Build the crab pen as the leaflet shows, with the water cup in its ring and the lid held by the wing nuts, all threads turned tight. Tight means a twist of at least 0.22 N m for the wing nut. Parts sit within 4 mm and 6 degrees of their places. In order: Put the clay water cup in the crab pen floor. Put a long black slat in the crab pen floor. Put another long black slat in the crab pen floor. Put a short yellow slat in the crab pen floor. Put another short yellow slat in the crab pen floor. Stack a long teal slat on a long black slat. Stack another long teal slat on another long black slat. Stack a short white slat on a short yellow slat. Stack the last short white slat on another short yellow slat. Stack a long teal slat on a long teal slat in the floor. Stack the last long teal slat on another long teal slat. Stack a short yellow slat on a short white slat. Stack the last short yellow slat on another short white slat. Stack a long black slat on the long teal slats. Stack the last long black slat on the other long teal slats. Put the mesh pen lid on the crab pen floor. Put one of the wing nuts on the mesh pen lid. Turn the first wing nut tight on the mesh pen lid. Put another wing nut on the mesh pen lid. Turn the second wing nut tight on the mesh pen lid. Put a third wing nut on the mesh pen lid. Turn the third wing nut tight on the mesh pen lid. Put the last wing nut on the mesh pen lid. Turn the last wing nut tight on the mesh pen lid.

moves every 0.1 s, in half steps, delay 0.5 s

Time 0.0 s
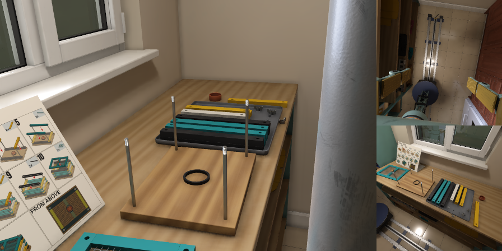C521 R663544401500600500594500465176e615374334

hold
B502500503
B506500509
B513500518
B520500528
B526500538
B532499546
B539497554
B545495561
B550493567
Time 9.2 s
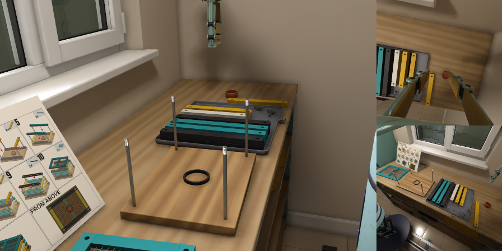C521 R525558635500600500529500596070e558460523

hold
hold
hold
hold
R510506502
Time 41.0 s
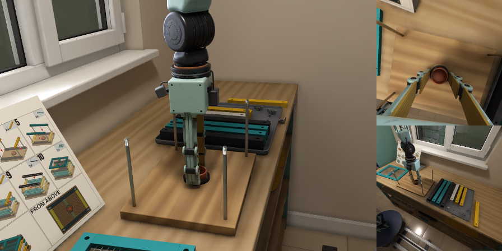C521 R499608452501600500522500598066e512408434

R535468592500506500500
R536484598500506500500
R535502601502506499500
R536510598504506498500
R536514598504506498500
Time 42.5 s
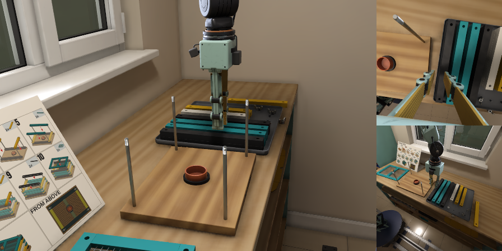C521 R520598507499600498533502594033e542411454

hold
hold
hold
hold
R489502506
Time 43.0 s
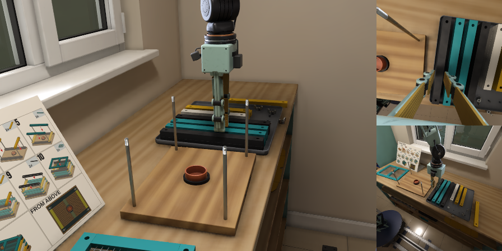C521 R520600509500600499534501594033e541413455

R474506511
R457510516
R449514518502500499500
R457518516
R473524510
R491526505
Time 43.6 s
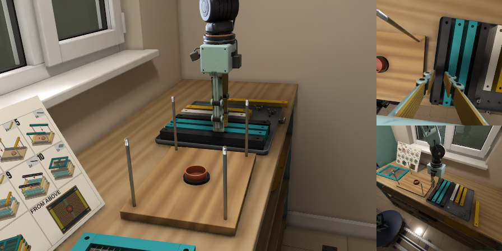C521 R519600510500600500534500594033e541413455

R499524503
R501514502
R500506500
R500502500501500502500
hold
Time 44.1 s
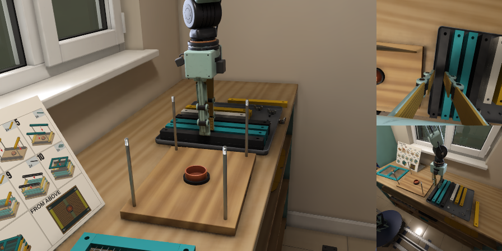C521 R509605513501600500534500594033e533419457

hold
R499500498500500500479
hold
R500500500
hold
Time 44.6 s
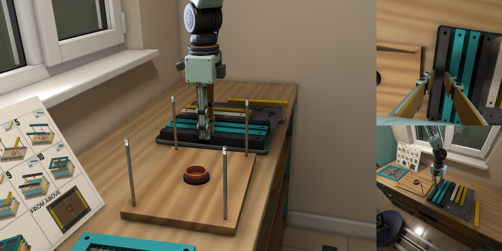C521 R509608513500600500534500594033e533421459

hold
hold
hold
hold
R500484500
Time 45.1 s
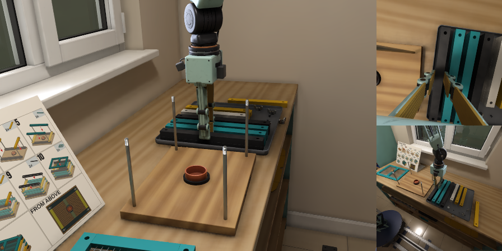C521 R509608513500600500534500594029e533421459

R501466497
R502434492
R503408485
R505392475
R508390468
R509392466
R509390466
